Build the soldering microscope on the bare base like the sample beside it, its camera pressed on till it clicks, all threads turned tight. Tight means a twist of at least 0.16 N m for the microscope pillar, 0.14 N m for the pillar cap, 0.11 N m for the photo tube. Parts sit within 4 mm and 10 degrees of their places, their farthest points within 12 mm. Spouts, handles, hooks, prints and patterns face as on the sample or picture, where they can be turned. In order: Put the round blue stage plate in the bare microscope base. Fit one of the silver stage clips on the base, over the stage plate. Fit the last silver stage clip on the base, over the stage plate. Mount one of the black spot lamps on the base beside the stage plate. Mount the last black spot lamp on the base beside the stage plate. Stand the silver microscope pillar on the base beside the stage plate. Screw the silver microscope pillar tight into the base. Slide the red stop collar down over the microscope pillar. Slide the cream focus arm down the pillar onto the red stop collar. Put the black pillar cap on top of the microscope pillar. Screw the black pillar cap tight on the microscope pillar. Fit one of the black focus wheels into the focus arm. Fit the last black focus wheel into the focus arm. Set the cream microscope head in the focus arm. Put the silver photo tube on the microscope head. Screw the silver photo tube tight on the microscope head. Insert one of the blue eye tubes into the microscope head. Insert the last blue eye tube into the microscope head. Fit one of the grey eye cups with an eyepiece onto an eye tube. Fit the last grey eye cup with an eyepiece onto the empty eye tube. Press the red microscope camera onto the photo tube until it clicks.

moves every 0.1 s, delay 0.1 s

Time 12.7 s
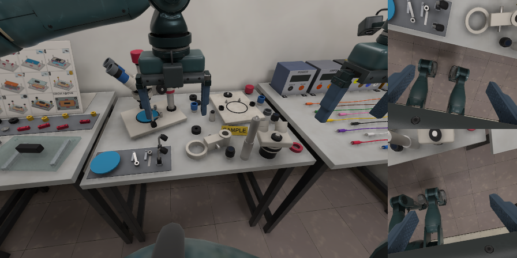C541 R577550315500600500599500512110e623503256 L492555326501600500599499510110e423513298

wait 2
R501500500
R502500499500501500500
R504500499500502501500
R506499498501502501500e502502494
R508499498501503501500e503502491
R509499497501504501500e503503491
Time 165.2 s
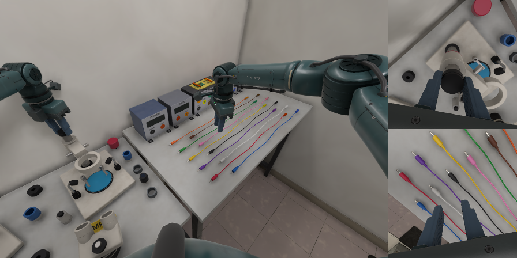C541 R523607373500600500476500597028e571533317 L384600362501600501596499473032e391542287

L500500500500558500500
L500500500500558500500
L499500500500558500500e499498500
L499500500500559500500
L500500500500559500500
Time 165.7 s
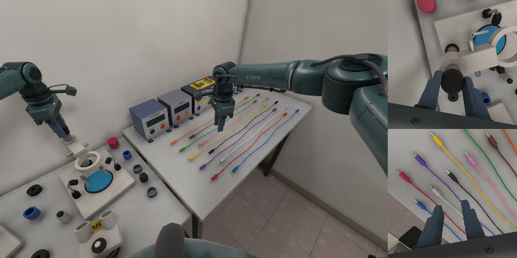C541 R523607373500600500476500597028e571533317 L384600362501600501516501401032e391541287

L500500500500558500500
L500500500501558500500
L500499500500558500500e499497499
L500499500500554500500
L500499500500535500500
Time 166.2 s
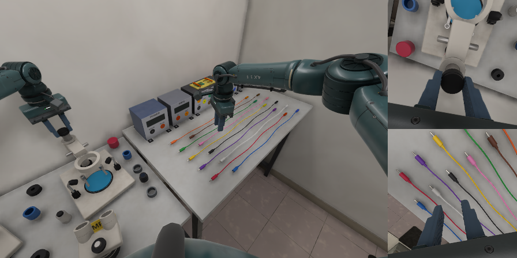C541 R523607373500600500476500597028e571533317 L384600362501600501430501429032e391542287

L500499500500514500500
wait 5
L499498500
hold
hold
L500499500500492500510
L500499500500482500509
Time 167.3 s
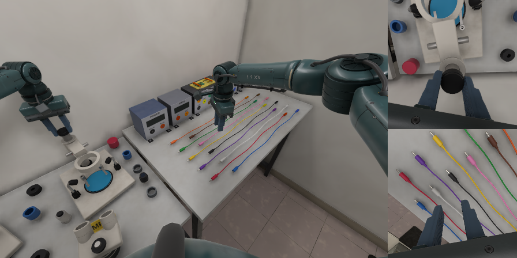C541 R523607373500600500476500597028e571533317 L384600362501600501411501454032e391541287

L500499500500466500500
L500501499500452500500
Re500500500 L500501499500444500500e499498499
L500501500500442500500
L500500500500442500500
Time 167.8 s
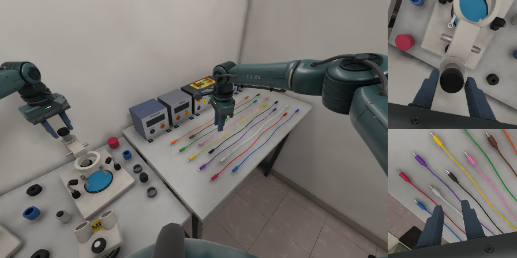C541 R523607373500600500476500597028e571533317 L384600362501600501468501405041e391541287

L500500500500442500500
L500500500500442500500e500498501
L500500500500442500500
L500500500500442500500
L500500500500442499500
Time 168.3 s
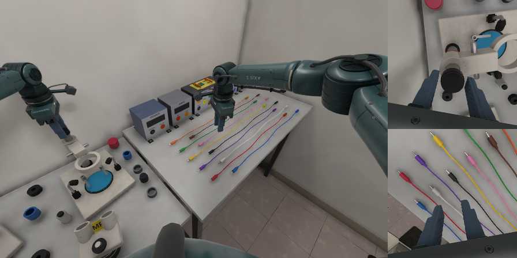C541 R523607373500600500476500597028e571533317 L384600362500600501565501424041e391542287

Re500501500 L500500500500442499500e500498500
L500500500500442500500
L500500500500442500500
L501500500500442500500
Re500500500 L500500499500442500500e501498500
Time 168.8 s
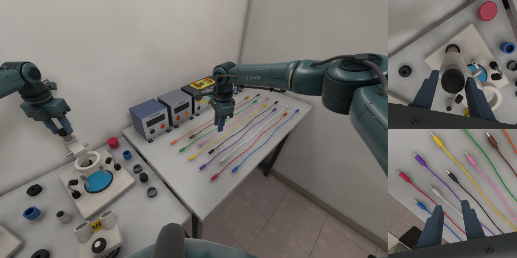C541 R523607373500600500475500597028e571533317 L384600362501600502600499507041e391541287

L500500500500442499500
L500500500500442499500
L500500500500442500500
Re500499500 L500500500500442500500e501497501
L500500500500442500500
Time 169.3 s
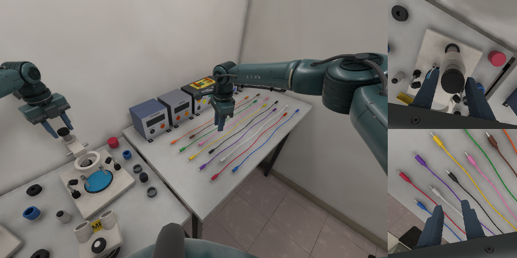C541 R523607373500600500476500597028e571533317 L384599362501600501545498589041e391541287

L500500500500442500500
L500500500500442500500
Re500501500 L500500500500442500500e500498500
L500500500500445500500
L500500500500465499500
